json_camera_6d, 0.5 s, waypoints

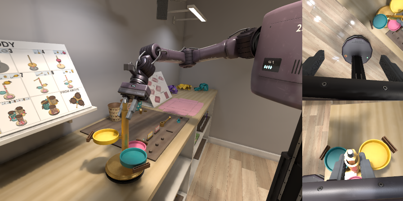R -92 51 544, -32 87 -36, -90 -16 41, 25. L 29 -157 252, -4 96 29, -12 -29 95, 110. Base. Camera 443, 4 -96 -29
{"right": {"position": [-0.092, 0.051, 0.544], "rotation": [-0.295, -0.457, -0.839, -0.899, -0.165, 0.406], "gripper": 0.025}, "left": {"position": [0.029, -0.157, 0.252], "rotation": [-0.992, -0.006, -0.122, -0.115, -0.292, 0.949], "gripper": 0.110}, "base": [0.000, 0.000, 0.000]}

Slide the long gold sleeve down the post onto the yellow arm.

{"right": {"position": [-0.093, 0.052, 0.545], "rotation": [-0.297, -0.456, -0.839, -0.899, -0.163, 0.407], "gripper": 0.038}, "left": {"position": [0.028, -0.157, 0.252], "rotation": [-0.992, -0.006, -0.123, -0.116, -0.293, 0.949], "gripper": 0.110}, "base": [0.000, 0.000, 0.000]}
